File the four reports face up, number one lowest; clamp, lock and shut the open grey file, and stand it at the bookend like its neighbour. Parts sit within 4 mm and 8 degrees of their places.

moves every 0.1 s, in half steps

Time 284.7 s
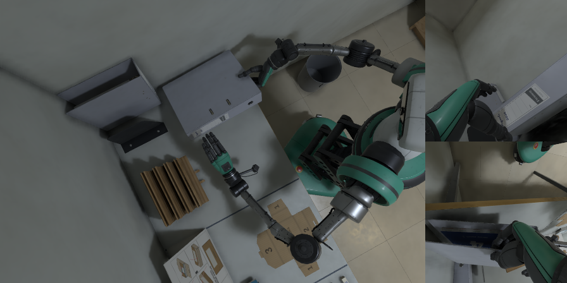C583 R532777353402519490521581445000t510535625i520543620m504549623r488553621l472557611e653766377 L502769285448531580517595474096t515509624i521398626m504397626r487396622l472397603e582740188

hold
R504496498
hold
hold
hold
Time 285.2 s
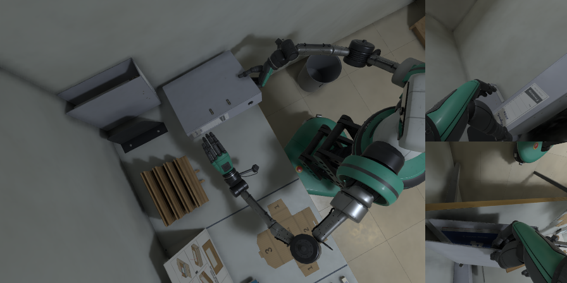C583 R532777353402519491521581445000t511535625i520543620m504548623r488553621l472557611e653766377 L502769285448531580517595474096t515509624i521398626m504397626r487396622l472397603e582740188

L494502508502502500500
L484506518504504500500
L472510530506506498500
L464512540508508498500
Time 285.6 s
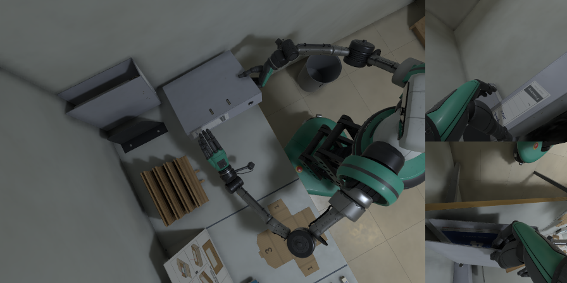C583 R532777353402519491521581445000t511535625i520543620m504548623r488553621l472557611e653766377 L497771289451529582517596477096t515509624i521398626m504397626r487396622l472397603e582751191

R502496498494498500500 L466514546506508498500
L472512546
L476510542
L478510538
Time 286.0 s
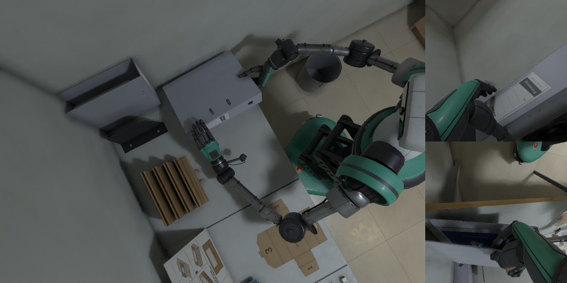C583 R532777353402519490521580444000t511535625i520543620m504548623r488553621l472557611e653766377 L491774299454528584517596478096t515509624i521398626m504397626r487396622l472397603e578762201

L484508532500500500500
L490506524
L496502512
hold
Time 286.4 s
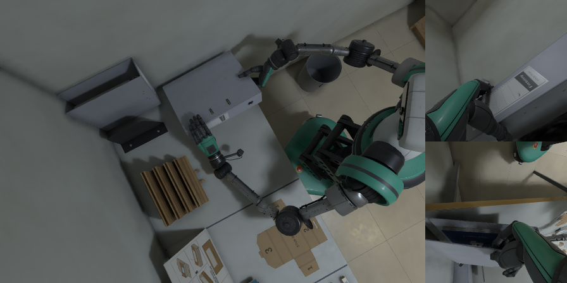C583 R532777353402519490521580444000t511535625i520543620m504548623r488553621l472556611e653766377 L489775303454528584517596478096t515510624i521398626m504397626r487396622l472397603e576765207

hold
Li500500499m500502500r500503500
Li500502500m500504500r500505500l500501501
Lm500504500r500505500
Li500495499m500504500r500505500
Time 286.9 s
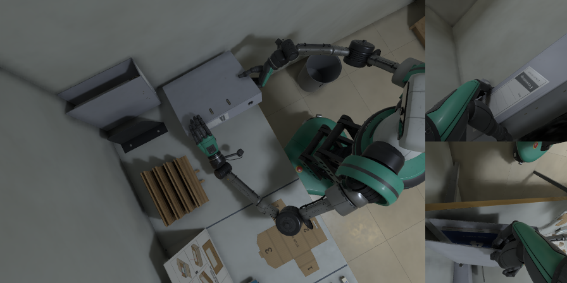C583 R532777353402519490521580444000t511535625i520543620m504548623r488553621l472556611e653766377 L489775303454528584517596478095t515511623i521403627m504400626r488401622l472399604e576765207

Rt513551468m501486490r500491495 Lt499500500m500504500r500505500l500504502
Lm500505500r500505500l500504502
Lm500505500r500505500l500504502
Lm500505500r500505500l500505502
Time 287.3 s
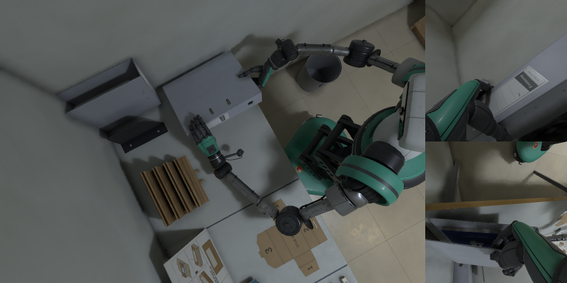C583 R532777353402519490521580444000t511535625i520543620m505548623r487553621l472556611e653766377 L489775303454528584517596478094t515511623i521398625m504406625r488407622l473404607e576765207

Lm500505500r500505500l500505502
Lt501500500m500505500r500505500
Lm500505500r500505500l500504501
Lm500505500r500505500
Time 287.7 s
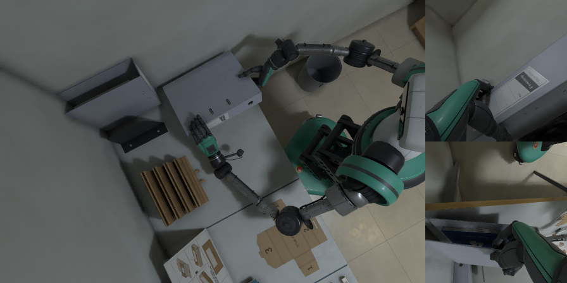C583 R532777353402519490521580445000t511535625i520543620m505548623r487553621l472556611e653766377 L489775303454528584517596478091t515511623i521398625m504412625r488413621l473409608e576765207

Lm500505500r500505500
Lm500505500r500505500
Lm500505500r500501500
Lm499505500r500499500
Lt500485503i500504501m500502499r500495500l500499500
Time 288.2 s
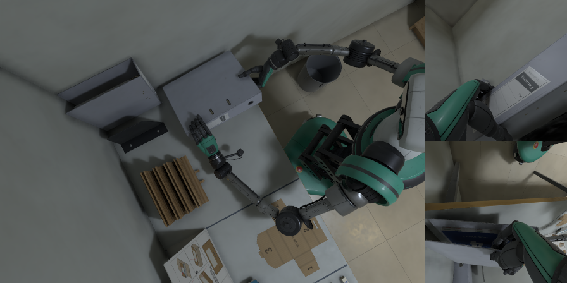C583 R532777353402519490521581445000t511535625i520543620m505548623r487553621l472556611e653766377 L489775303454528584517596478089t515511623i521398625m504417626r488416622l473411609e576765207

Lt500461503i500516503m500508498
Lt502441497i499527504m500514497
Lt503443493i499527502m500520495r500502500l500503501
Lr500505500
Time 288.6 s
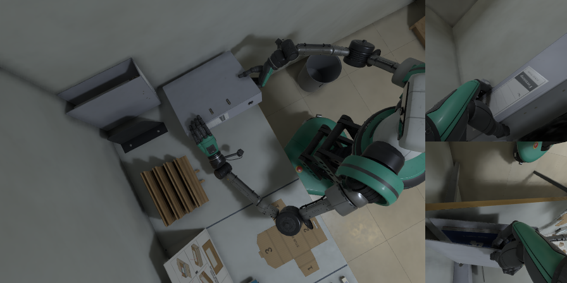C583 R532777353402519490521580444000t511535625i520543620m505548623r487553621l472556611e653766377 L489775303454527584517596478073t515497626i521404627m504416626r488412622l473408608e576765207

hold
Lt503448492r500497500
Li500527502r500496500l500503501
hold
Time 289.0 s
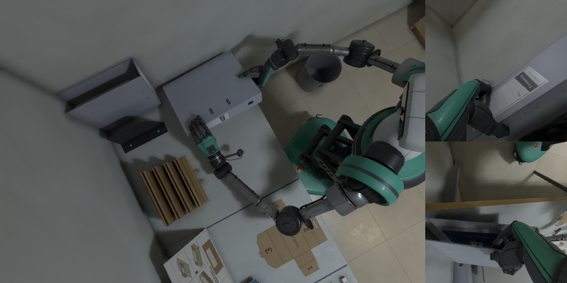C583 R532777353402519490521580444000t511535625i520543620m505548623r487553621l472556611e653766377 L489775303454527584517596478072t515497626i521404627m504416626r488411622l472409609e576765207

R502496500500500500500t509541480i499485490m500490494r502493496l501496499 Lr500505500
R504496500t503515496i499495497m500496498r501497499l500498499 Li499526501r500508500
Rt500499500i500501500m500501500r500501500l500501500
Rt500498500r499501500l500502500 L500498500t502448492m501520495r500496500l500504501
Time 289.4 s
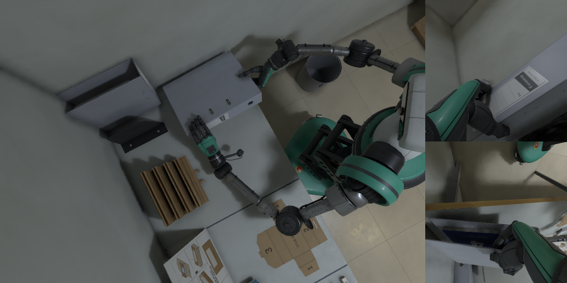C583 R532776353402519491521581445000t511533625i519545621m505550623r487554621l473557611e653766377 L489775303454527584517596478072t515497626i520404627m504416626r487415622l472409609e576765207

Ri501501500m500502500r499502500l500502500
Rt500498499i500501499m500502499r500502500l500502500
Rt501495499i501506501m500505500r500505499l500505499 Lt502449492r500505500l500502501
Rt502492500i502518503m499514501r500507499l499510499 Lr500508500
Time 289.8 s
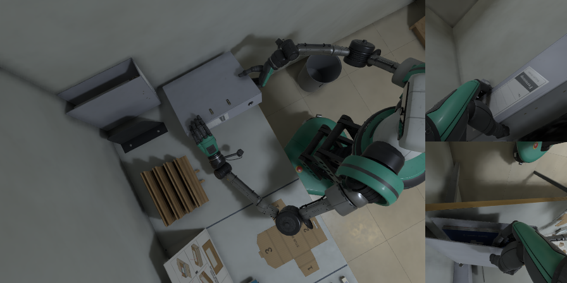C583 R533776353402519491521580445008t512530624i520551622m505555624r487559621l474562611e653766377 L489775303454527584517596478072t514498625i521405627m505416626r488414622l472409608e576765207

Rt503494500i502523503m499517501r500509499l498513497
Rt503498500i501521503m498515501r501511500l498511498 L500498500500500498500r500495500l500508502
Ri500507502m499505501r502508500l499505498
Rt501501500i499497501m500498501 Lt506447493r500496500
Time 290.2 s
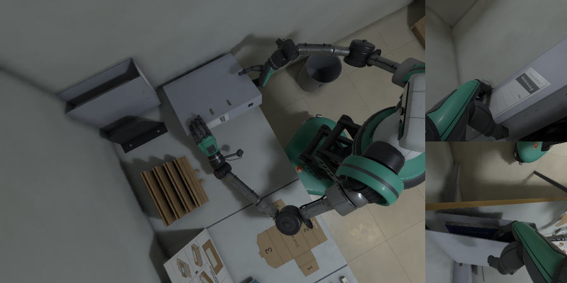C583 R533776353402519490521581445030t515526624i522572626m503570625r488572621l473575608e653766377 L489775303454527585516596478072t513499625i521406628m505417626r487411622l473410609e576765208

Rr500499500l499498500 Li499523501r500507499l499503501
R504498500t500501500r499495500l499497500
R510498500l499496500
R532492502r500496500l499496500 Lt507447493r500495500
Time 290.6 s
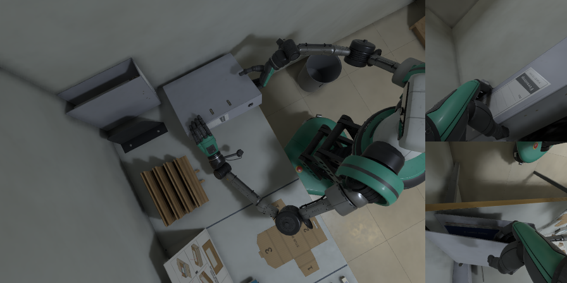C583 R534776353402519490521581445025t515527624i521566625m504567626r487569621l472572608e654767377 L489775303454527585516596478072t513499625i522406628m505417626r487415621l473409609e576765208

R558490508r500497500l499496501 L500494500
R576496514l499497501 L502484500498500504500
R580508518r500497500l499497501 L502472502494504510500t507448493i498523501m499518495r500505500
R574532524l500498500 L502454506490506520500r500508500
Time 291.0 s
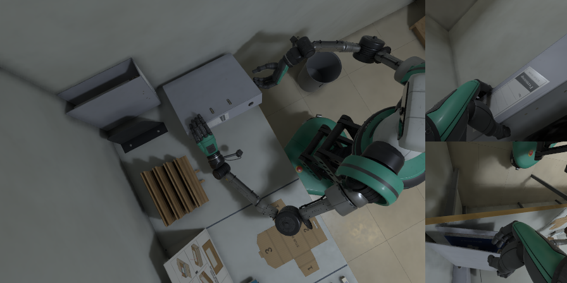C583 R549777356402519491521581445025t515527624i521566625m504567626r487566621l471569609e666771383 L489772304454528584510596474072t516499625i521406628m504418626r487413621l472411609e575764207

R568554530r501500500l501499500 L504436506486508528500
R566562532r500501500l501500500 L510422508484510530500r500496500l500502501
R566562534 L518416510484512530500
R566562532 L528414512484510532500
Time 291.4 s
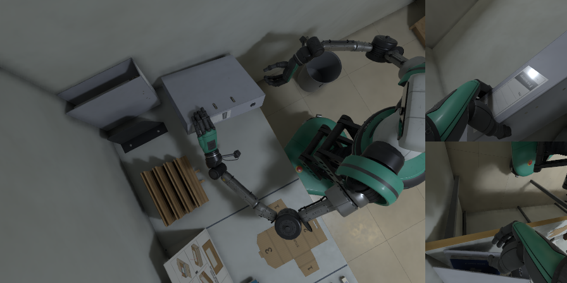C583 R563790363402519491521580444024t515527624i521566625m504567626r487567621l472569609e683776386 L491757306454527584487592463072t518499625i520406628m504418626r487412621l472411609e572756206

R566562534 L538416512484508532500t501447493m501517496r500499500l501505501
R564560532 L552420512482504532500r500505500
R562558532 L564424512482502532500
R552546526 L576430514482498530500t500448493r500501500l501499500
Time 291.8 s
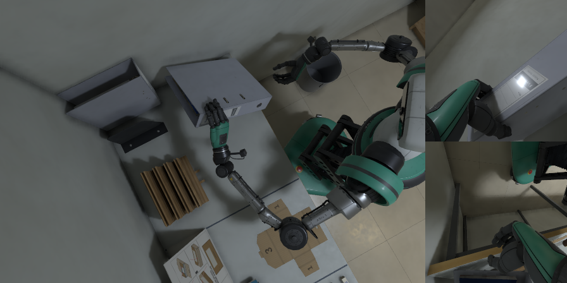C583 R576803370402519490521580444024t515527624i521566625m504567626r487567622l472569609e699777387 L502742310449527581466580452072t518499625i520406627m504418626r487416621l472414610e573747199

R538534518 L582436516482494528500t499448493r500496500
R520518510 L588442522482494528500
L590448526482492526500t498448493l501505501
L590454532480492524500r500503500
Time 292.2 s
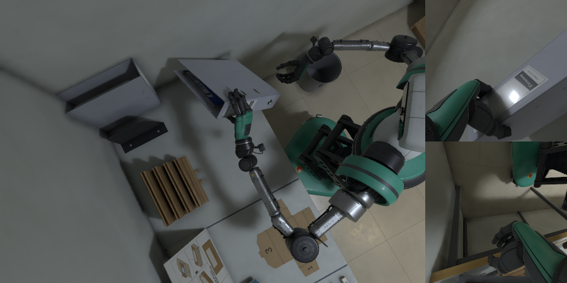C583 R580806372402519490521580444024t515527624i521566625m504567626r487567622l472569609e704776387 L520730315438527574455565439072t518499625i520406627m505418626r487412621l473412610e577737192

L586460536480492522500r500505500
L562470526486494516500t497448493r500504500l501499500
L538482514492498508500r500497500
L524488506494498504500
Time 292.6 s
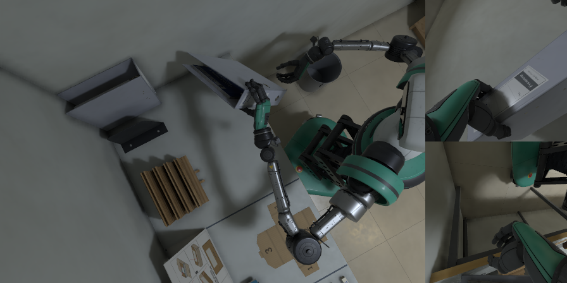C583 R580806372402519490521580444024t515527624i521566625m504567626r487567622l472569609e704776387 L531725321433526569452555432072t517499625i520406628m505418626r487414622l473410609e577734191

L522488506494498504500t497448493i500523501l500505501
L522488506494498504500r500501500l500506502
L522488506494498506500r500505500
Re500498500 L524488508494498506500l500501500e498484502
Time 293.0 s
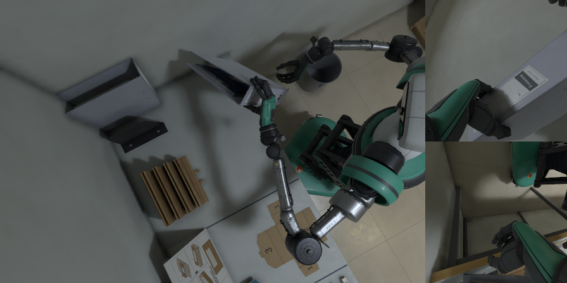C583 R580806372402519490521580444024t515527624i521566625m504567626r487567622l472569609e704776387 L534723322430527566452551429072t517499625i521406628m505418626r487415622l473412610e577731192

L526488508494498504500t497448493r500498500l500504501
L534480518492496508500
L556468538484494512500t497448493l500501500
L574456554480490516500r501500500
